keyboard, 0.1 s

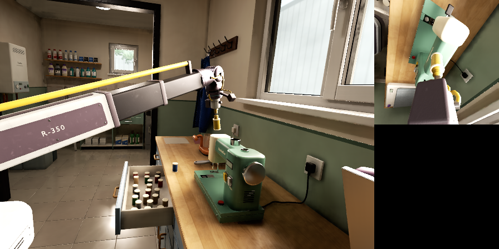R 136 132 892, 17 97 15, 60 -22 77, 0. Camera 1337, 1 18 98, 100 -6 0

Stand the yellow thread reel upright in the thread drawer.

> a18 f9 w13 i3 l2
